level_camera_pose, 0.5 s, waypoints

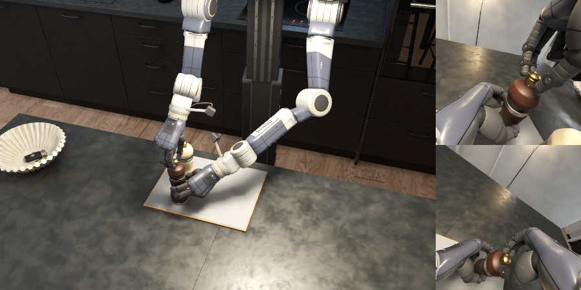R -163 915 984, 0 100 1, -52 1 -86, 22, tips 15 28 124, 24 65 125, 6 65 125, -10 43 56, -22 41 51. L -159 1020 983, -75 56 35, 43 0 90, 40, tips 15 -20 124, 23 -75 125, 6 -75 125, -10 -43 56, -22 -42 51. Base. Camera 2014, -2 66 76, 100 3 0
R459729496500600501448501414022t500500500i500500500m500500500r500500500l500500500 L460755496425556535543500590040t500500500i500500500m500500500r500500500l500500500 B500500500

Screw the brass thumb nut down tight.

R459729496500600500547500412025t500499501i500502500m500502500r500497509l500499507 L460755496425556535543500590025t503467489i498516497m500517495r500501500l501501500
